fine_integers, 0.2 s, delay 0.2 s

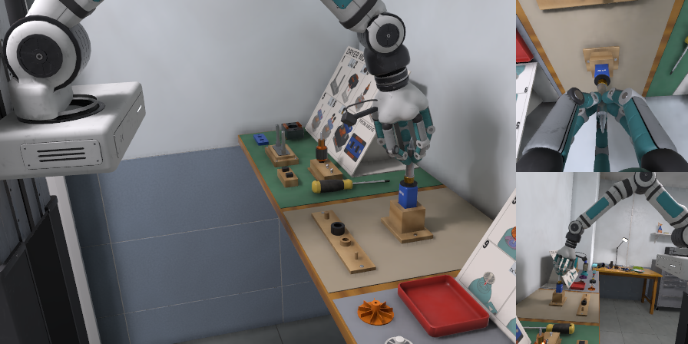R 698 54 170, 28 3 -96, 72 65 23, 12, tips 0 -14 146, 14 -5 146, 8 11 145, -9 11 146, -13 -5 145. Base. Camera 372 -875 550, 2 92 -39, 100 -5 -6
69830,5437,17032,12030,26266,2158,1204,0,-1403,14586,1351,-487,14562,810,1081,14519,-888,1148,14595,-1251,-468,14520,0,0,0

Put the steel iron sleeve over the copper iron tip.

69803,5520,17024,12145,26186,2245,1438,0,-1503,14586,1462,-487,14566,822,1191,14526,-1002,1290,14629,-1359,-460,14524,11,3,0
